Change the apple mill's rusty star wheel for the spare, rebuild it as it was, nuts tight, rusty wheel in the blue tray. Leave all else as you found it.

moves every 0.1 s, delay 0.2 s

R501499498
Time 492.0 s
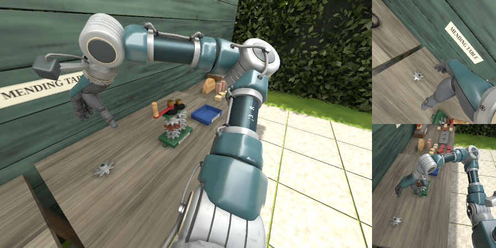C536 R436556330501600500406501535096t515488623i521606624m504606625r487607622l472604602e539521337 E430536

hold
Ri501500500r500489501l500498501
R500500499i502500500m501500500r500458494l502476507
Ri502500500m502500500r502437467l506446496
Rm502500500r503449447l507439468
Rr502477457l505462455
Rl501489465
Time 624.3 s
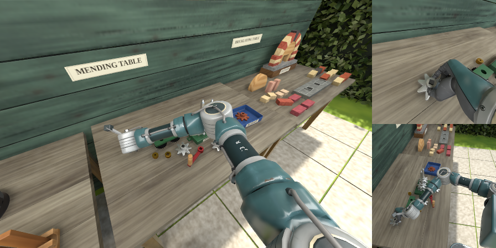C543 R433638362458589514531500595013t515526624i515565625m507544571r490540563l479540557e525570330 E477542

Ri507463482m500500497r500500497l500500498
Rm500500497r500500497l500500498
hold
R500498499t504534486i506465483m500500497r500501497l500501498
R500490499
R501479500500501500500i506466484m500500497l500501498e502487502
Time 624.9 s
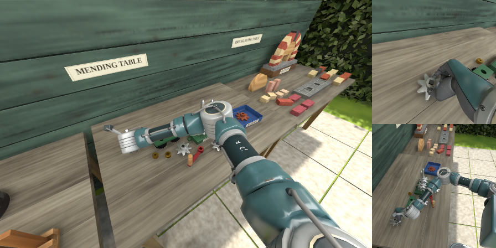C543 R433638362458589514531500595013t515526624i516564625m507544566r490540559l479540554e525570330 E477542

R506466501500503501500e507480503
R513457502500504500500m500501499r499501499l500501499e511478503
R521452506500506500500e519476504
R526451508500507500500e522475503
R531454510500508500500t504533487i506467485r500501500
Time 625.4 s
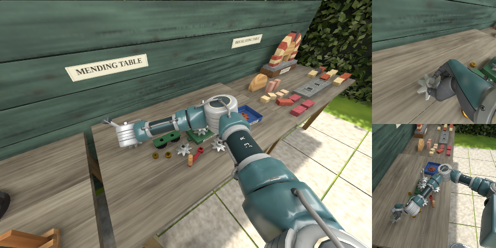C543 R437625364458589516535500594013t515526624i515564625m507545563r490542556l478541551e530562331 E477542

R534454511500508500500
R536459511500509499500e528478498
R537460512500511500500e526478497
R538461512500512500500e525481496
R540462513500512500500e526483495
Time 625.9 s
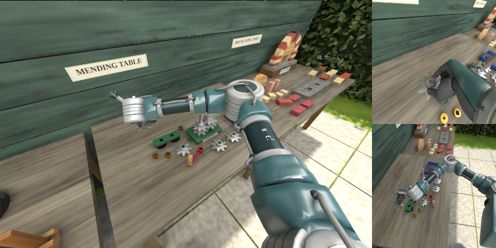C543 R454601370461589522549500587013t515526624i516564625m507545563r490543556l478542551e544549331 E477542

R541464513500512499500
R541464513500513499500
R542466513500513500500
R543468514501513500500e523488492
R544469514501512500500e523488491
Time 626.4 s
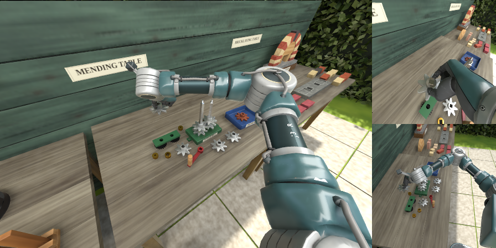C543 R475584377467590530567500575013t515526624i516564625m507545563r490543556l478542551e556542328 E477542

R545470514500511499500e522491491
R546473515500510499500e524494490
R547476516500509500500e525495489
R547480515500508500500e524497489
R546486514500507500500e523502490
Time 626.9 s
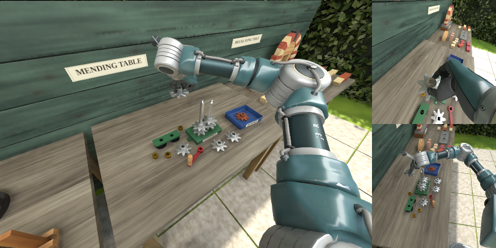C543 R498569386473589536580500560013t515526624i516564625m507545563r490543556l478542551e568538323 E477542

R539498512501506499500e521506491
R531508510501504499500e517508493
R518515506500503500500e511509496
R508516502500502500500e505508499
R502510499
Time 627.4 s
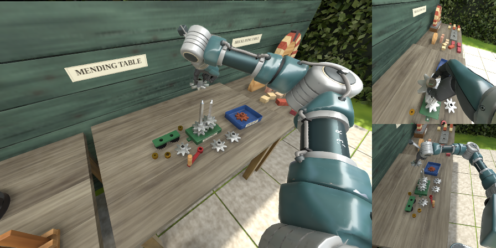C543 R518568393477589539586499552013t515526624i516564625m507545563r490543556l478542551e578540318 E477542

R500502498501501500500
hold
hold
hold
hold
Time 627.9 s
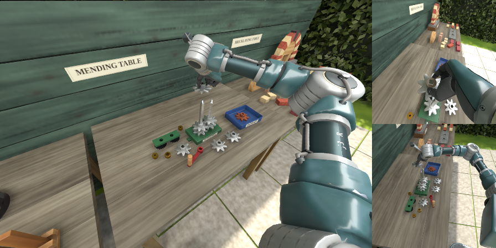C543 R520571393478589539587499550013t515526624i516564625m507545563r490543556l478542551e578541318 E477542

hold
Rt505533486 B496502500
B487507499
B477513498
B475514497
B483510498
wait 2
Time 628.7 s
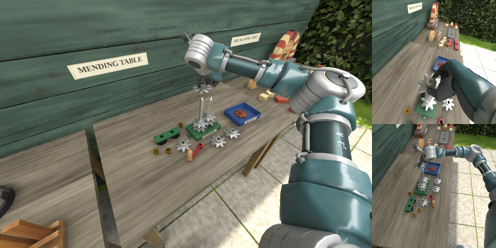C543 R520571393478589540587499550013t516526624i516565625m507545563r490543556l478542551e578541318 E477542

R500503504
hold
hold
hold
hold
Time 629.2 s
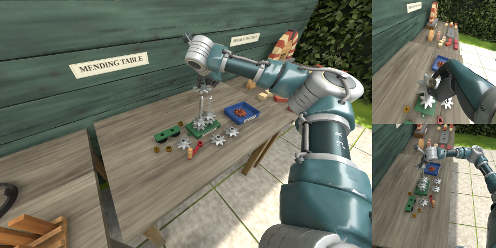C543 R520572393478589539587500550013t516526624i516565625m507545563r490543556l478542551e578541318 E477542

hold
hold
hold
R500504497
R500510497501499499500
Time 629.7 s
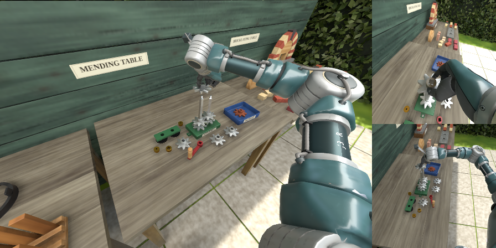C543 R520571393478589539587499550013t516526624i516565625m507545563r490543556l478542551e578541318 E477542

R500514497
R500514497502499499500
R500513497
R500513498501499500500
R499511499
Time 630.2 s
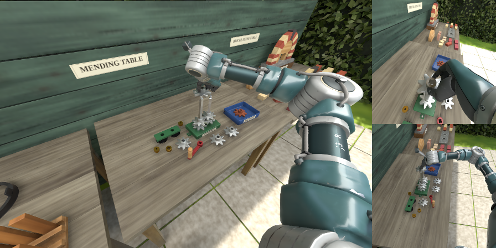C543 R520579393479589540586497551013t516526624i516565625m507545563r490543556l478542551e580544318 E477542

R499511498
R499510498
R500508498
R500504499
hold
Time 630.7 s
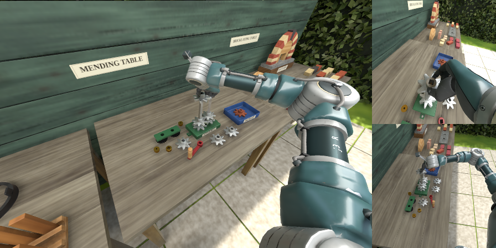C543 R520584393478589541586497552013t516526624i516565625m507545563r490543556l478542551e580547318 E477542

hold
R499498498
hold
hold
R499507498
R499517498e501504500
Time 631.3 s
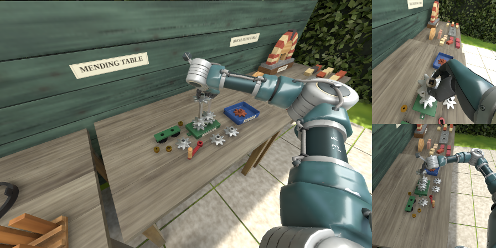C543 R520585393478589541586498552013t516526624i516565625m507545563r490543556l478542551e580547318 E477542

R500526498e500508501
R499529499e500509501
R499530499e500510501
R499529499
R499530499
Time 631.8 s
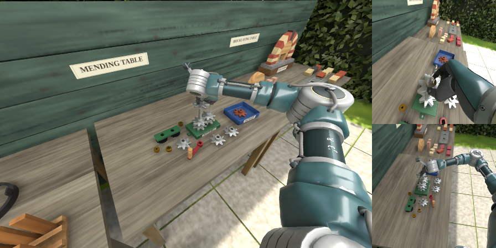C543 R520596393478589541586497551013t516527624i516565625m507545563r490543556l478542551e580551319 E477542

R499530499
R499527499
R500523499
R500517499
R499511499
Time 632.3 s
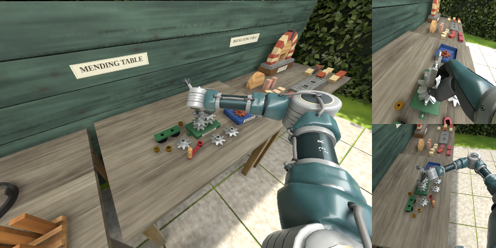C543 R520611393478589541586497552013t516527624i516565625m507545563r490543556l478542551e579556320 E477542

R499504499
hold
hold
Rt503526491i504473490
Rt501509498i501491498
Rt500499500i501500500
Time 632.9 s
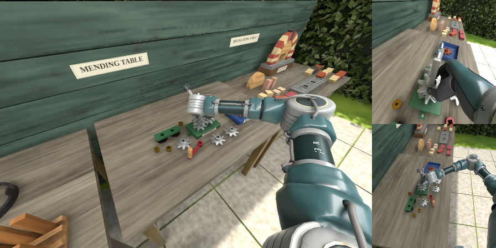C543 R520616393478589541586497552013t516527624i515565625m507545563r490543556l478542551e579558320 E477542

Rt500499500i501501500
Rt500498500i500501500
R500499497t500498500i500502500
R504495491t500495500i500505500m500499502r500499501l500499501
R511491484500498500500t500490500i500511499m500499505r500499504l500500503
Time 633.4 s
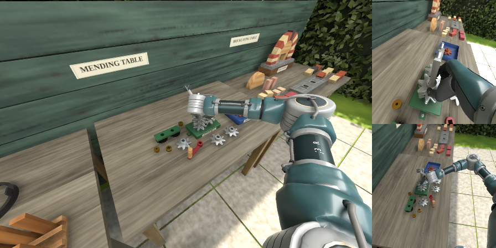C543 R520616393478589541586498552017t515524624i515568626m507545563r490543556l478542551e579558320 E477542

R526491482500494500500t500488500i500514499m500498507l500499503
R539495483500489500500t500492500i500510499m499499507r500499507l501498506
R547501489499485500500i500504500m499500506
R548506494499482500500r500499505l500500503e544500456
R544510498499481500500r500500502l500500502
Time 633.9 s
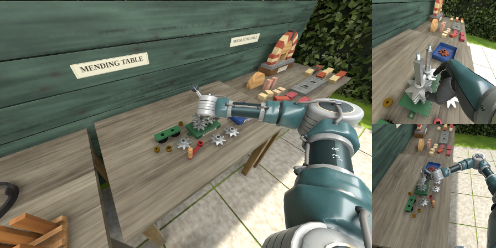C543 R532613386474589538580498560035t515512624i515582625m506543571r490541562l478540556e596558307 E477542

R540512500500480500500m500500501
R539516502499480500500r500500501
R541518504499480500500
R540524504500482500500
R537528504500484500500
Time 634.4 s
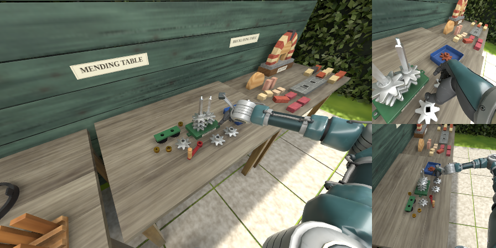C543 R553620386463589525555500584036t515511624i515582625m506543574r490540566l478539559e610559288 E477542

R526526503500489500500
R514520502501493500500
R504511500
hold
hold
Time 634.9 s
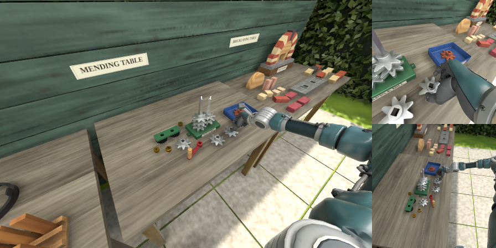C543 R567633387458589516536500593036t515511624i515582625m506543574r490540566l478539559e611560286 E477542

hold
hold
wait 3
R497507498500502500500t500503500i500497500
R497514498500505500500t500509500i500492500
R497514498500506500500t500512500i500488500
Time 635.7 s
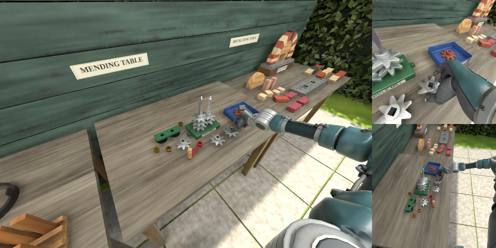C543 R567633387458589516536500593036t515511624i515582625m506543574r490540566l478539559e611560286 E477542

R499508498500507500500t500511500i500488500
R499503498500507500500t500509500i500489500
R499501499500506500500t500509500
Rt500499500i500497499
Rt501513496i502484495m500500498r500500498l501500499
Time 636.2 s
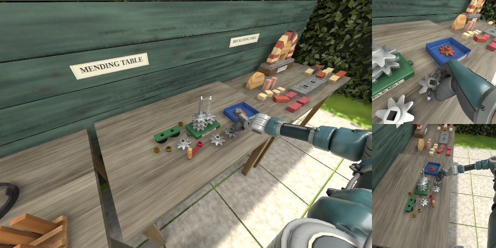C543 R566638387460589521546500589015t515525624i515568626m506543574r490540566l478539559e609561288 E477542

Rt503527490i505471488m500500497r500500497l501500497
R499500498t504535485i506465483m500500497
Rm500500497r500500497l501500497
Rt504534486i495465483m500500497r500500497
Rt507533486i503464483m500500497l500500498
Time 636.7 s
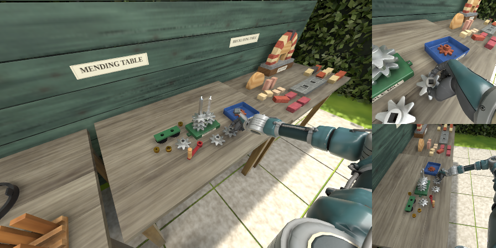C543 R566638387460589521547500588011t514528623i523566625m506543571r490540563l479539557e609561288 E477542

R500498498i505465483m500500497r500500497l500500498
R499491498t507535485m500500497l500500498
R499479499
R498463500i506466484m500500497r500501498l500501498
R497451500500499500500
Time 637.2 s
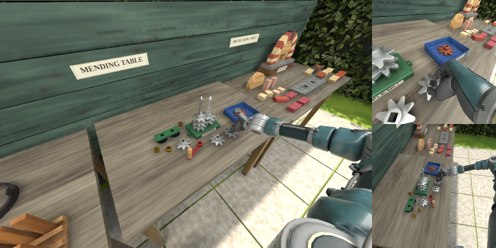C543 R566637387460589521547500588012t516527624i515565625m506543566r490540559l479539553e610560287 E477542

R494444500500498500500
R491442502500497500500t503535485m500501499r499501498l500501499
R487442504500497500500
R484443506500497500500
R480445507500496500500r500502499l500501500
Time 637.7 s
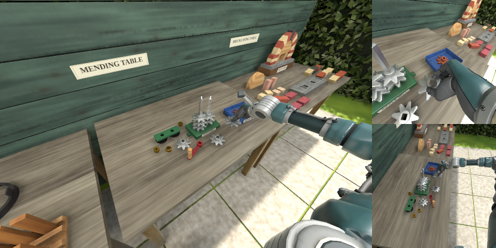C543 R564612388460589520545500589013t517527624i515565625m506544563r490541557l478541551e612558284 E477542

R476447509500496500500
R471450511501496500500
R466454513501497500500
R461463515500497500500
R458472516e475481530
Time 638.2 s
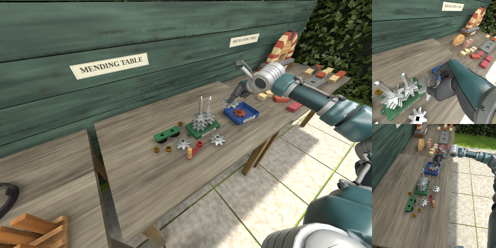C543 R552585393459589518539500592013t517527624i515565625m506544563r490543556l478542551e606555294 E477542

R461487514500498500500e478481524
R469499511t502535485e482491519
R481513506500499500500e488501513
R490515504
R497510500
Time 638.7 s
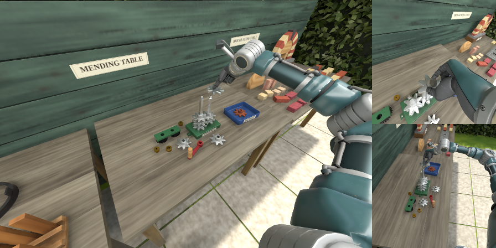C543 R534577401458590516536500593013t517527624i515565625m506544563r490543556l478542551e596549306 E477542

hold
R499499498
hold
hold
hold
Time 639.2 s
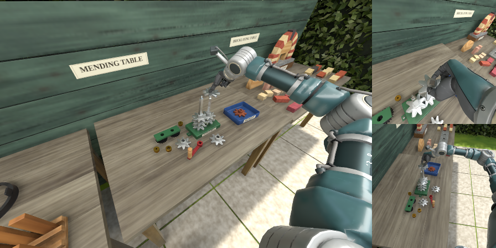C543 R532581402458589516536500593013t516527624i515565625m506544563r490543556l478542551e596550306 E477542

hold
R500499498501498500500
R500500498502496500500
R500501499503495500500
R500501499503494500500
R500503499502495500500
R500506499501496500500
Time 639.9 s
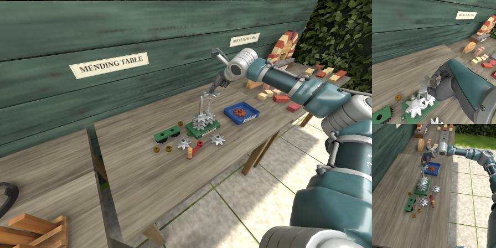C543 R532582402457589516530498595013t516527624i515565625m506544563r490543556l478542551e597551305 E477542

R499509499
R499511499
R499511498
R500510498t502535485
R500506498
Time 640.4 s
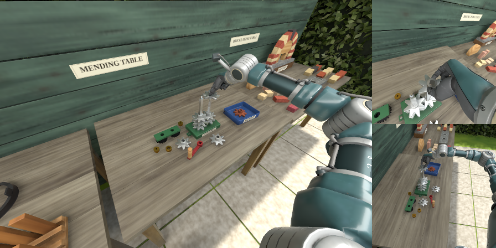C543 R532587402457589515526496597013t516527624i515565625m506544563r490543556l478542551e598552304 E477542

hold
hold
hold
R500506498
R500515499
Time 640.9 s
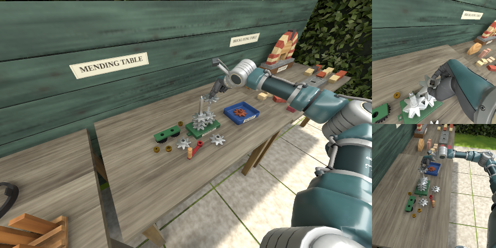C543 R532589402456589515526496597013t515527624i516565625m506544563r490543556l478542551e598553304 E477542

R500523499
R499526499
R500528498
R500528499
R500523499e497504502
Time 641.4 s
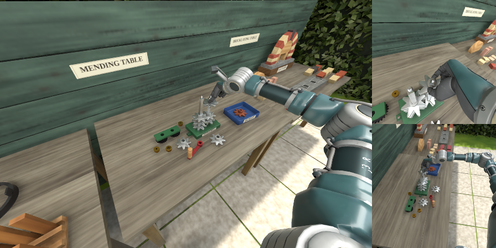C543 R532600402457589515526497597013t515527624i516565625m506544563r490543556l478542551e598556304 E477542

R499519499e498502501
R499514499e499502502
R500510499e499503502
R500504499e499502501
Re499501501
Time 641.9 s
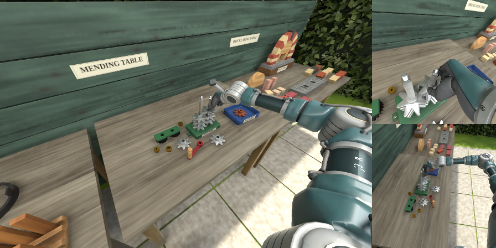C543 R532611402456589515526497597013t515527624i516565625m506544563r490543556l478542551e597558305 E477542

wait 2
R499500499t502519494i503482494
Rt499500500i500499500
Rt500499500i500501500
Rt500499500i500502500
Rt500499500i500502500
R500498498t500498500i500502500
R506495495t500492500i500508500m500499504r500498504l501498502
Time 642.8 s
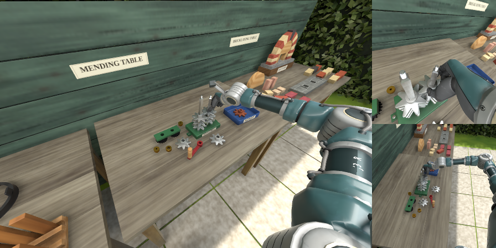C543 R533611402456589515526497597017t516524624i516568625m506544563r490543556l478542551e597558305 E477542

R513490492t500487500i500514500m500500506r500499503l500499503
R517487485500502500500i500511500m500500506r500498507l501498505
R514486479500503500500t500494500m500500506l500499504
R503490470500505500500m500499505r500500504
R490495464500506500500m500500504r500500502l500500502
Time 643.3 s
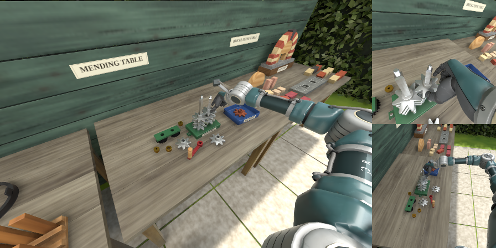C543 R538608398457589516528497596035t515512624i516581625m506544569r490541561l478540555e602557299 E477542

R476502460499507500500m500500502r500500502
R467508461499509500500t500501500l501500502
R461514463499511500500r500500502
R460517466499512500500e484501522
R459519469499512500500e477500528
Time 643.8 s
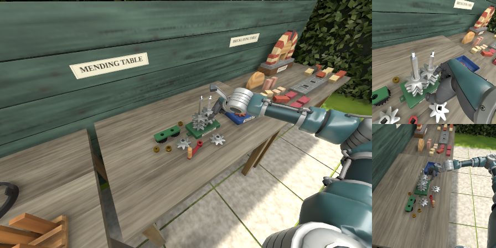C543 R529608381459589521540497592036t515511624i516581625m506543574r490541565l479540558e603558298 E477542

R459521472499511500500
R459525476499511500500r500499500
R460528480499510501500
R463531486499508501500
R469532491499506500500e464515523
